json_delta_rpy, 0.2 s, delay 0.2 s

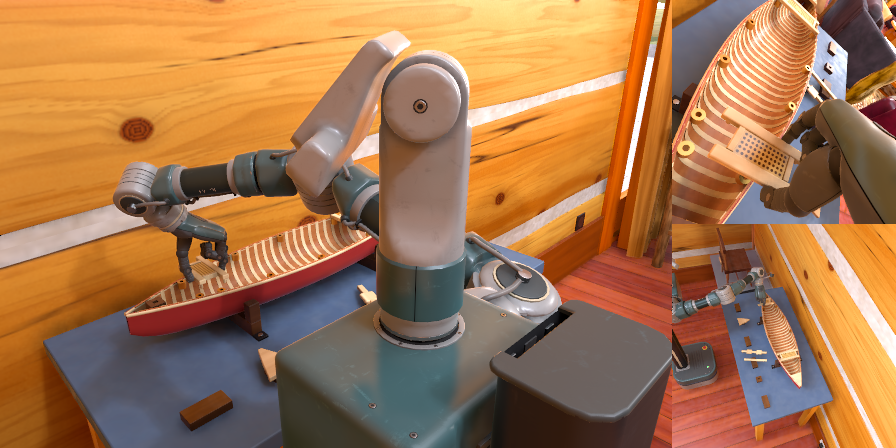R 657 -92 168, 0 1 -100, -4 -100 -1, 34, tips 15 12 124, 15 78 125, 6 45 63, -10 42 56, -22 42 51. Base. Camera -201 312 650, 70 -60 -40, -66 -75 -3

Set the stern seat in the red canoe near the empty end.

{"arm": {"position": {"x": 3.2, "y": -2.2, "z": -2.4}, "grip": 0.20}}
